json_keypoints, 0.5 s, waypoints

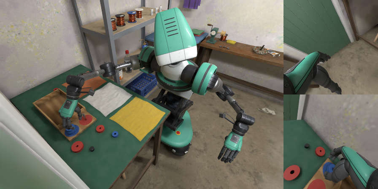R 746 -235 879, 0 0 -100, 97 24 0, 46, tips 15 16 124, 23 78 125, 6 78 125, -10 41 66, -21 39 60. L 311 459 684, 0 0 -100, -100 0 0, 96, tips 15 12 123, 21 -106 124, 4 -106 125, -13 -107 122, -28 -104 102. Base. Camera 895 311 1488, -59 -44 -68, -59 81 -1
{"right": {"points": [745.2, -234.1, 998.9, 713.3, -242.7, 878.9, 777.8, -226.7, 879.0], "thumb": [15.0, 16.4, 124.3], "index": [23.4, 77.8, 125.1], "middle": [6.1, 77.8, 125.1], "ring": [-9.7, 40.7, 65.9], "little": [-20.8, 38.9, 59.6]}, "left": {"points": [311.6, 459.0, 804.3, 253.4, 459.2, 684.5, 369.4, 459.1, 684.2], "thumb": [15.0, 12.0, 123.1], "index": [21.1, -105.6, 124.2], "middle": [4.0, -106.2, 125.3], "ring": [-12.6, -106.9, 121.5], "little": [-28.2, -104.4, 102.2]}, "base": [0.0, 0.0, 0.000]}

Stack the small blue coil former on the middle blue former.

{"right": {"points": [655.4, -87.2, 960.2, 622.8, -96.4, 840.2, 687.8, -77.7, 840.2], "thumb": [14.8, 15.5, 124.3], "index": [23.4, 77.1, 125.1], "middle": [6.1, 78.2, 125.2], "ring": [-9.8, 40.9, 66.2], "little": [-21.1, 38.9, 59.2]}, "left": {"points": [311.5, 459.1, 804.4, 253.4, 459.3, 684.5, 369.4, 459.2, 684.4]}, "base": [0.0, -0.1, 0.000]}
